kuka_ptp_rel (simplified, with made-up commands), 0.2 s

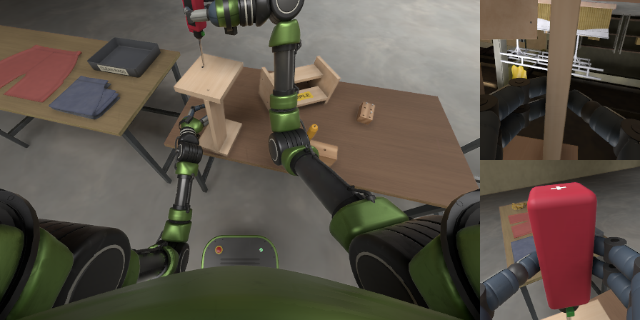R joints -13 53 96 78 -91 67, 675 121 498, 59 79 -17, 80 -60 -1, 35, tips 0 -23 142, 12 29 148, -12 29 148. L joints -6 -3 115 -41 -28 -52, 661 138 168, 88 -48 0, 48 88 0, 12, tips 0 13 144, 12 -16 146, -12 -16 146. Torso joints 511. Base. Head 0 60. Camera 102 1 699, 49 0 -87, 0 -100 0

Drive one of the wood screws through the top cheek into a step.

R: PTP_REL {A1 2.44, A2 -0.14, A3 4.66, A4 -3.28, A5 -0.12, A6 4.96}
R: GRIP(20.1)
L: PTP_REL {A1 0.00, A2 -0.12, A3 0.11, A4 -0.07, A5 0.04, A6 0.08}
L: GRIP(0.0)
